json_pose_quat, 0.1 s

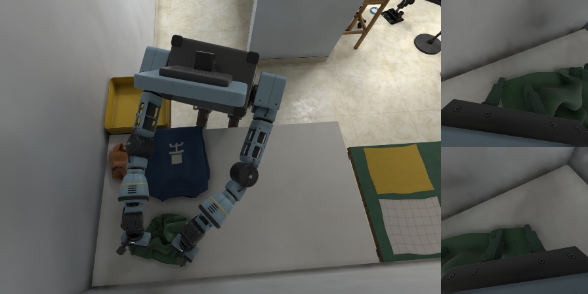R 820 -132 46, 62 8 -78, 12 -99 0, 42. L 801 46 46, 64 -23 -73, -33 -94 0, 42. Base. Camera 628 184 1114, -34 -9 -94, -26 96 1
{"right": {"position": [0.820, -0.132, 0.046], "rotation": [0.022, -0.942, -0.058, -0.330], "gripper": 0.042}, "left": {"position": [0.801, 0.046, 0.046], "rotation": [0.062, 0.918, -0.155, 0.359], "gripper": 0.042}, "base": [0.000, 0.000, 0.000]}

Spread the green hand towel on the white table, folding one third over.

{"right": {"position": [0.820, -0.132, 0.044]}, "left": {"position": [0.801, 0.046, 0.044]}}
